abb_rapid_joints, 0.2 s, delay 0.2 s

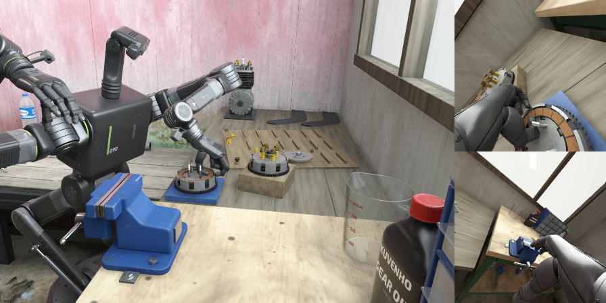R joints 140 90 -52 126 -80 103 -144, 329 -378 303, 34 0 -94, 94 1 34, 96, tips 15 -12 123, 21 106 124, 4 106 125, -13 107 122, -28 104 102. L joints 131 13 -104 112 78 -95 116, 484 22 56, -1 8 -100, -93 -37 -2, 10, tips 18 -29 107, 18 -63 108, 6 -44 66, -10 -42 59, -22 -41 53. Torso joints 125. Base. Camera 1056 -906 541, -46 82 -34, 87 50 2
T_ROB_R: MoveAbsJ [140.2,90.4,-52.2,125.9,-80.3,102.6,-143.6], vmax, fine, tool0;
T_ROB_R: g_MoveTo 96.0;
T_ROB_R: Set_thumb [15.0,-12.0,123.1];
T_ROB_R: Set_index [21.1,105.6,124.2];
T_ROB_R: Set_middle [4.0,106.3,125.3];
T_ROB_R: Set_ring [-12.5,106.7,121.6];
T_ROB_R: Set_little [-28.2,104.4,102.2];
T_ROB_L: MoveAbsJ [130.7,13.0,-103.7,111.7,78.4,-95.2,116.5], vmax, fine, tool0;
T_ROB_L: g_MoveTo 9.8;
T_ROB_L: Set_thumb [18.0,-29.0,106.7];
T_ROB_L: Set_index [18.1,-63.2,107.8];
T_ROB_L: Set_middle [6.5,-44.4,66.5];
T_ROB_L: Set_ring [-10.5,-42.2,59.1];
T_ROB_L: Set_little [-22.2,-40.9,53.1];
Set_torso [125.5];
Set_base [0.0,0.0,0.0];

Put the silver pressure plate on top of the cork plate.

T_ROB_L: MoveAbsJ [133.1,13.6,-101.0,110.3,81.3,-97.0,113.6], vmax, fine, tool0;
T_ROB_L: g_MoveTo 17.7;
T_ROB_L: Set_thumb [17.0,-24.0,106.7];
T_ROB_L: Set_index [17.1,-70.2,107.5];
T_ROB_L: Set_middle [6.5,-43.5,71.7];
T_ROB_L: Set_ring [-9.5,-39.9,63.3];
T_ROB_L: Set_little [-21.3,-39.9,57.1];
